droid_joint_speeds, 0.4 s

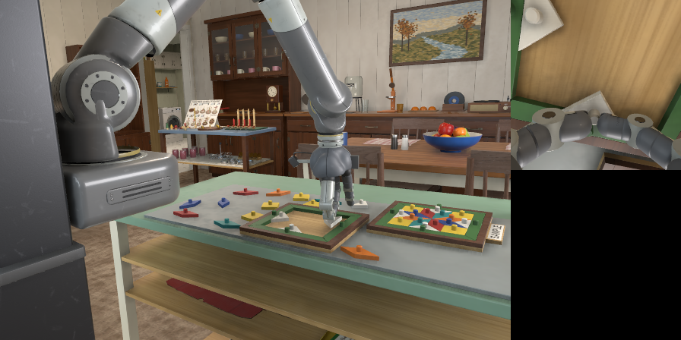R joints 14 38 -5 111 0 34 -54, 551 -163 53, 4 0 -100, 94 33 4, 4, tips 0 -16 158, 30 126 156, 0 11 160, -30 111 168. Torso joints 738. Base. Camera -268 -619 357, 75 64 -19, 64 -77 -4

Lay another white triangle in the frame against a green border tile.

[0.00, 0.06, 0.00, -0.02, 0.01, -0.04, 0.01, 1.00, 0.000, 0.000, 0.000, 0.000, 0.000, 0.000, 0.000, 0.000, 0.000, 0.000, 0.000, 0.000, 0.000, 0.000, 0.000, 0.000]
